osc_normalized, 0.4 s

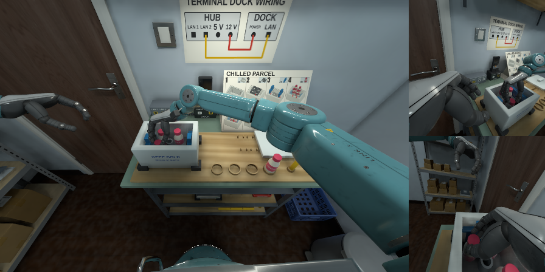R 491 155 132, -41 26 -88, 53 85 0, 26, tips 14 25 125, 21 66 126, 4 66 125. L 476 359 254, -13 -69 -71, -98 19 0, 39, tips 15 -20 124, 21 -74 125, 4 -74 125. Base. Head -3 47. Camera 144 -4 523, 68 -4 -73, -5 -100 0

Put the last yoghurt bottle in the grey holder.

[-0.061, -0.348, 0.259, 0.010, -0.004, -0.051, 0.21, -0.001, -0.026, 0.000, 0.000, 0.041, -0.006, 0.000, 0.037, 0.001, 0.000, 0.000, 0.000, 0.000, 0.000, 0.000, 0.18, 0.000, 0.000, 0.000, 0.000, 0.000, 0.000, 0.000, 0.000, 0.000, 0.000, 0.000, 0.000, 0.000, 0.000]
